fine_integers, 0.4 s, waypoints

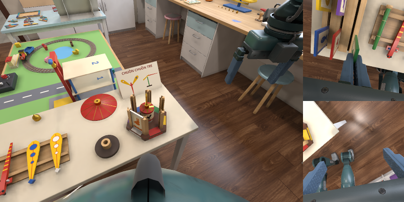R 419 -278 1014, 0 1 -100, 0 -100 -1, 110. L 178 571 885, 0 1 -100, 43 -90 -1, 4. Base. Camera 109 -1 1260, 68 -1 -73, -2 -100 0
41906,-27767,101357,-31338,12,-65,11000,17830,57135,88513,-30573,-6940,9,387,0,0,0

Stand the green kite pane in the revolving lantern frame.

41912,-27785,101336,-31333,10,-63,11000,24647,45624,93538,-30194,-8406,172,0,-26,17,3
